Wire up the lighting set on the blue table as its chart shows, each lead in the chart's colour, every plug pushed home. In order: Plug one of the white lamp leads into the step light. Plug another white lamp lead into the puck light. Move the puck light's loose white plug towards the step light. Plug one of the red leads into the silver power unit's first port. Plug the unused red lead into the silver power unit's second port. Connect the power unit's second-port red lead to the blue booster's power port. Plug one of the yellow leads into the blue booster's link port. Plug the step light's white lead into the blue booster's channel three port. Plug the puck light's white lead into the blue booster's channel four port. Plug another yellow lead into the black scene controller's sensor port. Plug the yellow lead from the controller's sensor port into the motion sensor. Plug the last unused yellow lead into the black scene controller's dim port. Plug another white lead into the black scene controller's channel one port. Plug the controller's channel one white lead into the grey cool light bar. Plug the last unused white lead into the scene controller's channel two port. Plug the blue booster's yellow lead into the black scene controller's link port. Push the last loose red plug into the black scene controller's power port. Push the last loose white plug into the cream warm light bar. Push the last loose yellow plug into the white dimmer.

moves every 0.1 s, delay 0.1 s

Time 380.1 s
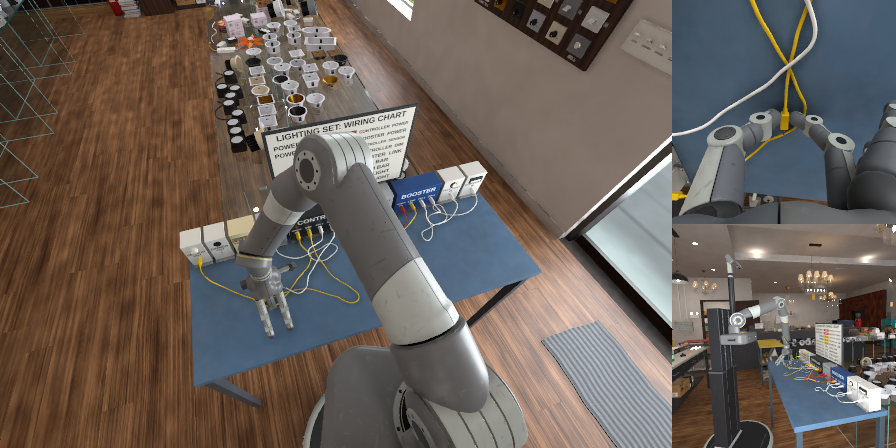C554 R446736350495600501540503408010t500484676i530625657m500517678r470625656e500582339 E505554

Rt500513494i500493506m500481491r500494505
Rt500521489m500469483r500493506
Rt500522489i500493506m500466482r500493506
Rt500522489i500492506r500492506
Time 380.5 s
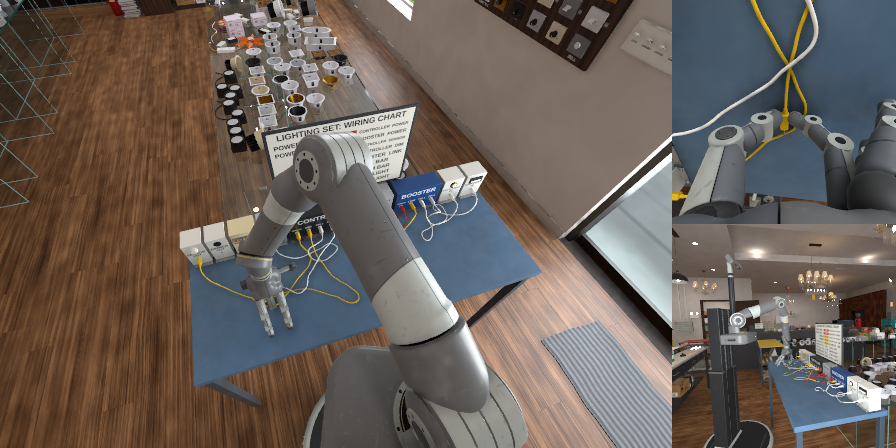C554 R446736350495600501540503408006t500486675i530619662m500515677r470619662e500582339 E505554

Ri500492506r500492506
Ri500492506r500492506
Ri500492505r500492505
R501500500i500492505r500492505
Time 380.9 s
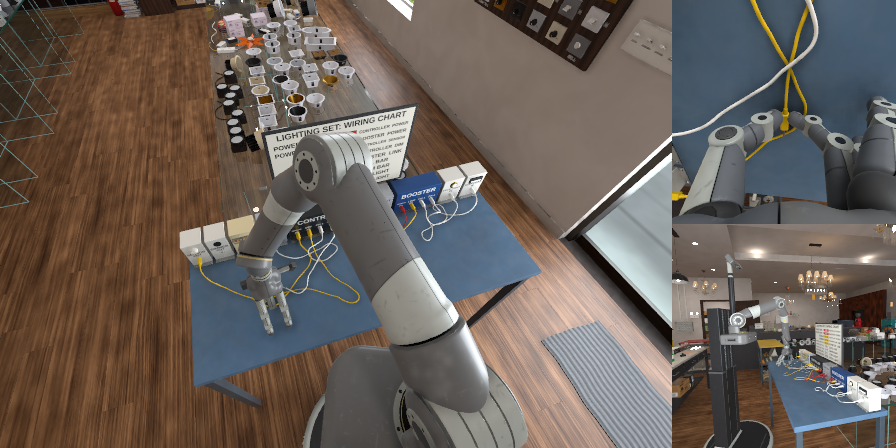C554 R446736350495600501540503408005t500487675i530609669m500515677r470610669e500582339 E505554

R501494500i500493504r500493504
R500486500i500493504r500492504
R498475501499502500500
R496469502498506499500i500496502r500494503
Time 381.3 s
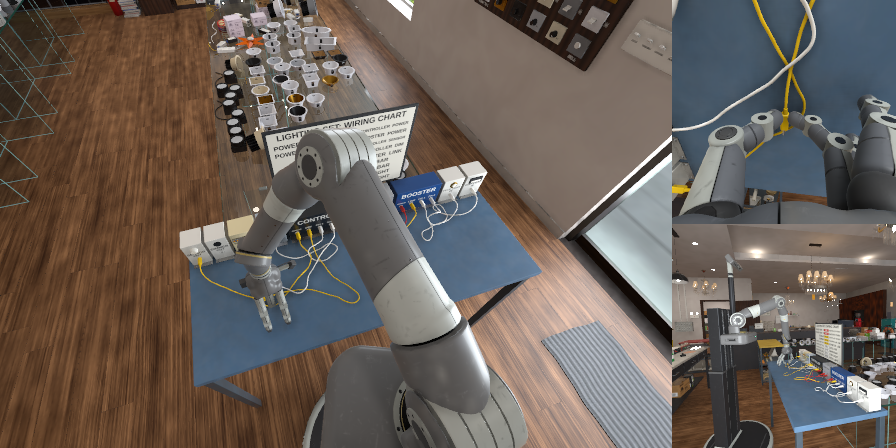C554 R446730350495600501539503408005t500487675i530601674m500515677r470600674e503578339 E505554

R491472505496512498500i500497501r500495502
R485479507493518498500
R481487509491523499500i500497501r500497501
R479493511490526499500i500497501
